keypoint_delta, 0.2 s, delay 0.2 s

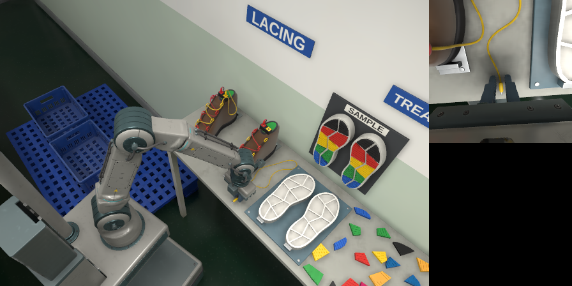R 85 1021 536, 0 100 0, 66 0 -75, 16. Camera 1034, 0 79 61, 100 0 0

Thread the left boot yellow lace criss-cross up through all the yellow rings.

R500500500510500488490500512
